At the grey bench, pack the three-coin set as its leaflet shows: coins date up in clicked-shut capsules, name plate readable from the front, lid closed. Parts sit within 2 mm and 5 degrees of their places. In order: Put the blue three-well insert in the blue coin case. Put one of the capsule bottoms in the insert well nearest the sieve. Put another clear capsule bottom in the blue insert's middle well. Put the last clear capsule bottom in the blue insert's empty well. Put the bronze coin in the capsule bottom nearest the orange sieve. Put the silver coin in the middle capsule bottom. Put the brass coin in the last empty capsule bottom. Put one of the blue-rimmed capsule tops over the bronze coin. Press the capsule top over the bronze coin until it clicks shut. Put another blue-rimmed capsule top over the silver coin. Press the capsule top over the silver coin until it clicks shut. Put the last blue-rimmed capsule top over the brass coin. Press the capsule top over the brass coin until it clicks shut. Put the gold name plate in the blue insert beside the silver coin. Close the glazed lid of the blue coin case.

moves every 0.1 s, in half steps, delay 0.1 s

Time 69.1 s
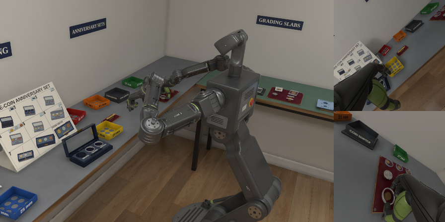C527 R507734762499600501432499574024t516520607i517574608m506544573r490540565l479539559e597661749 L475687616500600500583500444077t515499625i524407625m506407625r490460566l478461560e494664530

Rm500500497r500500497l501501497
Rm500500497
Rm500500497r500500497l500500498
Rm500500497r500500497l500500498
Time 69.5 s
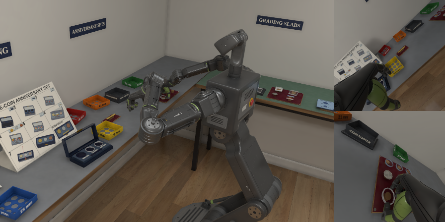C527 R507734762499600501432499574024t516520607i517574608m506544569r491540561l479540555e597661749 L475687616500600500583500444077t515499625i524407625m506407625r490460566l478461560e494664530

hold
R502490501m500500497r499501497l500501498
R502480501
R501460498m500500497l500501498
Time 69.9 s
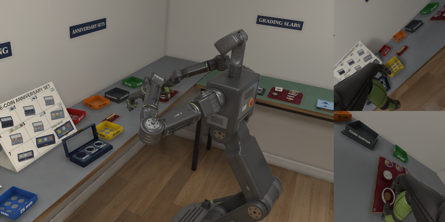C527 R507733762499600501432499574024t516520607i517574608m506544566r490540558l479540553e597660749 L475687617500600500583500444077t515499625i524407625m506407625r490460566l478461560e494664530

R500442496500502500500
R497430483501512498500m500501498r500501499l500501499
R494428471502524496500
R491438463503532495500
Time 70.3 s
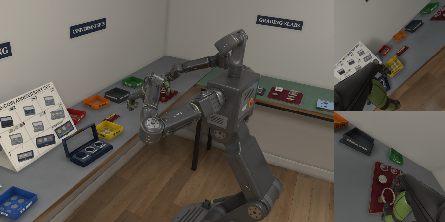C527 R506721760500600502437499578024t516520607i517574608m506544563r490541557l478541551e598656749 L475687617500600500583500444077t515499625i524407625m506407626r490460566l478461560e494664530

R491448460503534493500r500502499
R490452457503534493500e443468479
R491452458503532493500
R493458463501524494500
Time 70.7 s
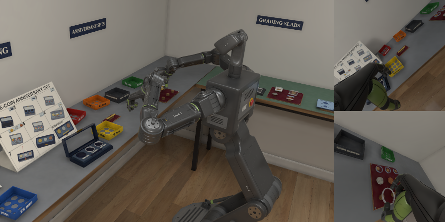C527 R504710752505600504458499591025t516520607i517574608m506545563r490543556l478542551e588650746 L474687616500600500583500444077t515499625i524407625m506407625r490460566l478461560e493664530

R496466471499512497500
R499480484500504500500
hold
hold
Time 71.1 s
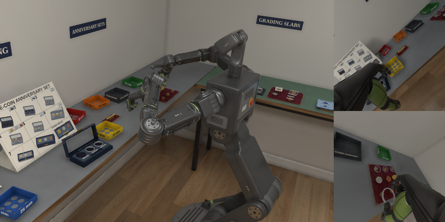C527 R503704747508600504466499594025t516520607i517574608m506545563r490543556l478542551e582646744 L474687616500600500583500444077t515499625i524407625m506407626r490460566l478461560e493664530

R502498501
hold
B501505506
B503513517
B504523531
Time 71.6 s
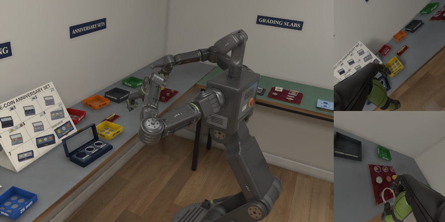C527 R502704746507600503465499594025t516520607i517574608m506545563r490543556l478542551e581646743 L474687616500600500583500444077t515499625i524407625m506407625r490460566l478461560e494664529

B505533543
B507542553
B508548561
B508553569
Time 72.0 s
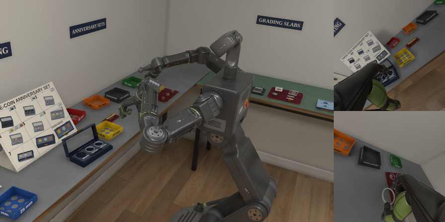C527 R479704725507600504454499589025t516520607i517574608m506545563r490543556l478542551e557646731 L467687592500600499589500455077t515499625i524407625m506407625r490460566l478461560e497664508

B508557574
B508559577
B508560578
B507559577
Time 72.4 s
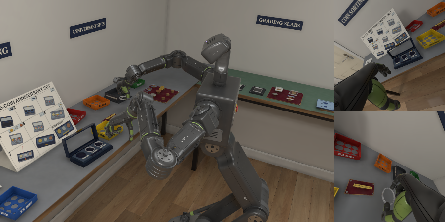C527 R443704680506600506436499577025t516520607i517574608m506545563r490543556l478542551e519646702 L460687547500600499597500475077t515499625i524407625m506407625r490460566l478461560e507664472

B507557573
B507552568
B507547561
B506540552
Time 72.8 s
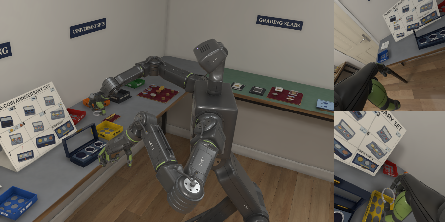C527 R419704625505600507421499561025t516520607i517574608m506545563r490543556l478542551e488645665 L464687500500600500600500497077t515499625i524407625m506407626r490460566l478461560e527664437

B506531541
B504522529
B502513517
hold
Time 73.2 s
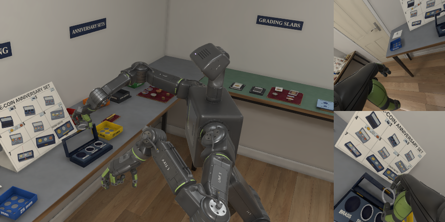C527 R410704592504600508414499550025t516520607i517574608m506545563r490543556l478542551e474646641 L471687474500600500600500509077t515499625i524407625m506407625r490460566l478461560e540665420

hold
hold
hold
hold
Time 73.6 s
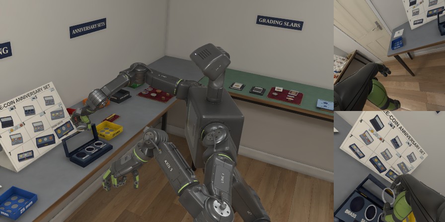C527 R410704591503600507413499550025t516520607i517574608m506545563r490543556l478542551e473646639 L472686473500600500599500510077t515499625i524407625m506407625r490460566l478461560e542665419

hold
hold
hold
hold
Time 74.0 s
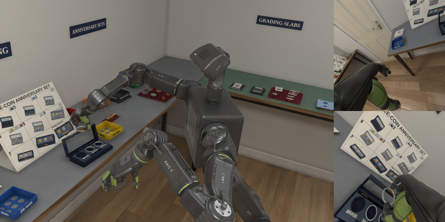C527 R410704590504600508413499550025t516520607i517574608m506545563r490543556l478542551e472646639 L472687472500600500599500511077t515499625i524407625m506407625r490460566l478461560e542664418

R514514489500506500500
R526530475503512499500
R530538466504520497500
R530536466504530495500
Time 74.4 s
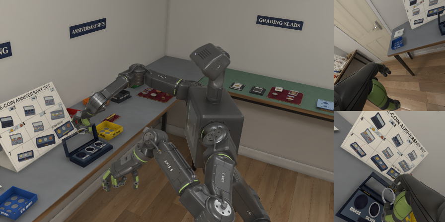C527 R412708588504600508415499553025t516520607i517574608m506545563r490543556l478542551e471647636 L472687472500600500599500511077t515499625i524407625m506407626r490460566l478461560e542664418

R529536467505534494500
R528538469505534494500
R520546476504532495500
R510554483503528495500
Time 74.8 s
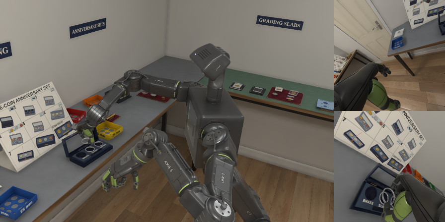C527 R418716580510599510430500571025t516520607i517574608m506545563r490543556l478542551e467652624 L472687472500600500599500511077t515499625i524407625m506407625r490460566l478461560e542664418

R497548496502516496500
R487536509
R487522514
R491512509
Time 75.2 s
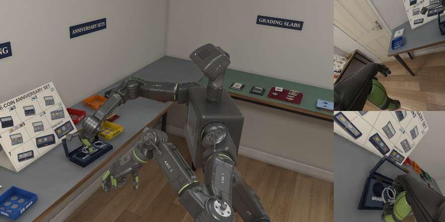C527 R418726579514598511440500580025t516520607i517574608m506545563r490543556l478542551e465658617 L472687472500600500599500511077t515499625i524407625m506407625r490460566l478461560e542664418

hold
hold
R501498503
R501498503
hold
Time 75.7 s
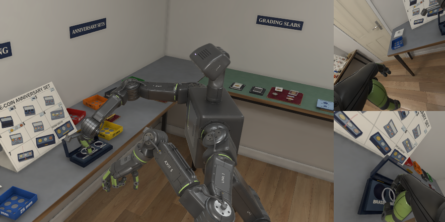C527 R417728580514598510440500580025t516520607i517574608m506545563r490543556l478542551e465659617 L472687472500600500599500511077t515499625i524407625m506407625r490460566l478461560e542664418

hold
R487508498
R475516492
R478518491
R487514494
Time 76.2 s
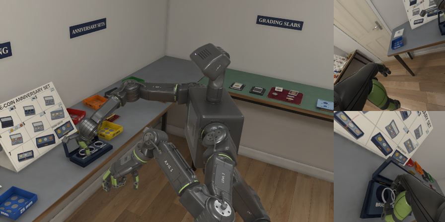C527 R414730579514598510440500580025t516520607i517574608m506545563r490543556l478542551e465660614 L472687472500600500599500511077t515499625i524407625m506407626r490460566l478461560e542664418

R496508498
R500504500t501505499
R500500500
R498500499
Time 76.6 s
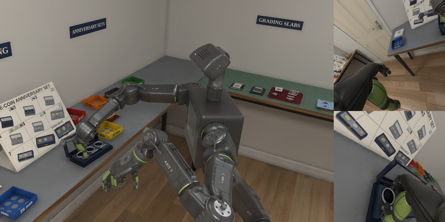C527 R412732577514598510440500580025t516519607i516574608m506545563r490543556l478542551e465662612 L472687472500600500599500511077t515499625i524407625m506407626r490460566l478461560e542664418

hold
Rt500505499i501494499
hold
hold
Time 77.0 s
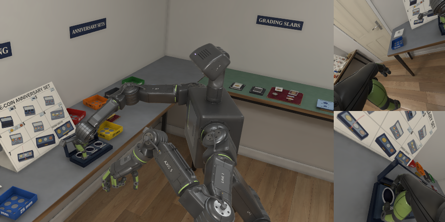C527 R411732577514598510440500580024t517520607i517573608m506545563r490543556l478542551e465662611 L472687472500600500599500511077t515499625i524407625m506407625r490460566l478461560e542664418

R501498503t500502499i500497499
Rt500500499i500500499
Rt499498500i500503500
Rt499496501i500505500
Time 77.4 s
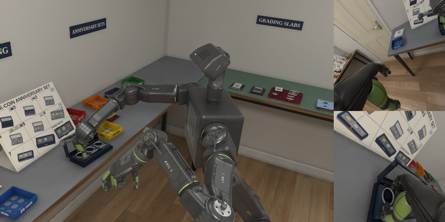C527 R411732577514598510440500580024t517520607i516573608m506545563r490543556l478542551e465662611 L472687472500600500599500511077t515499625i524407625m506407625r490460566l478461560e542664418

Rt499496501m500500501r500499501l500500501
Ri499503500m500499505r500498504
Rt500499500i499502500
Rr500500502l500500501
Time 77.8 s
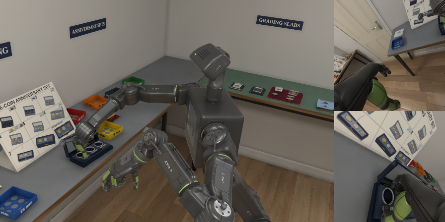C527 R411732577514598510440500580030t516516607i516577608m506544564r490542557l478542552e465662611 L472687472500600500599500511077t515499625i524407625m506407625r490460566l478461560e542664418

R502494501m500500503r500500502l500500503
R502486501m500500505r500498503l501498505
R510472498m500500505r500498504l501499503
R524458492i500499500m500500504
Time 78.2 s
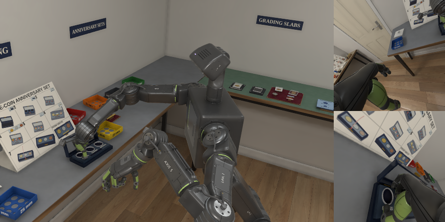C527 R411731577514598510440500580030t516516607i516578608m506544569r490541561l478541555e465661611 L472687472500600500599500511077t515499625i524407625m506407625r490460566l478461560e542664418

R523446489499492502500t500501500m500500503r500501504l500499503
R511442496498478504500t500503500i501496499m500500499r500501501l500499502
R496446509496468503500t500501500i500499500m500500501r500501502l500499503
R489456514496464503500t500503499i500497499m500500499r500500499l501500500
